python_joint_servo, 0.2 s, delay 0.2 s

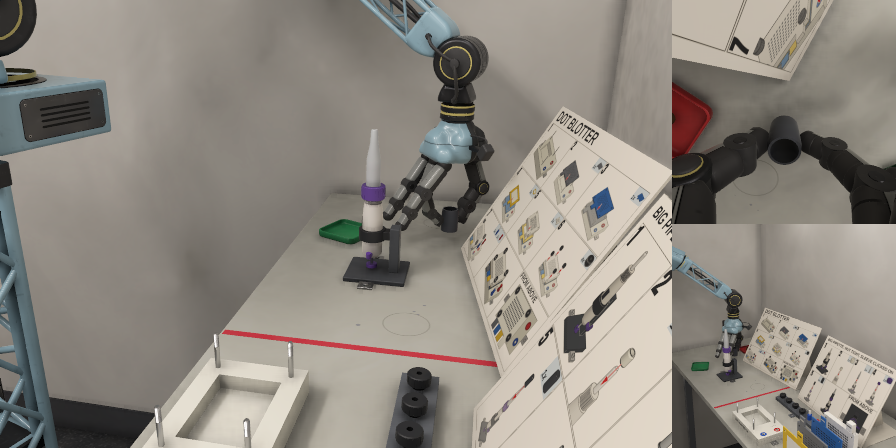R joints 18 65 -46 88 57 52 136, 567 -544 876, 1 1 -100, -76 65 0, 25, tips 0 -25 175, 30 114 165, 0 23 178, -30 112 167. Torso joints 602. Base. Camera -500 -879 1250, 83 45 -34, 48 -88 0
arm.servo_j([0.320, 1.142, -0.797, 1.544, 0.994, 0.906, 2.366])
arm.gripper.move(0.025)
arm.move_thumb(0.000, -0.025, 0.175)
arm.move_index(0.030, 0.114, 0.165)
arm.move_middle(0.000, 0.023, 0.178)
arm.move_ring(-0.030, 0.112, 0.167)
torso.move(0.602)
base.move(0.000, 0.000, 0.000)

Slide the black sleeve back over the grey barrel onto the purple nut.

arm.servo_j([0.269, 1.025, -0.893, 1.561, 0.911, 1.021, 2.409])
arm.gripper.move(0.010)
arm.move_thumb(0.000, -0.014, 0.172)
arm.move_index(0.030, 0.105, 0.171)
arm.move_middle(0.000, 0.006, 0.172)
arm.move_ring(-0.030, 0.109, 0.170)
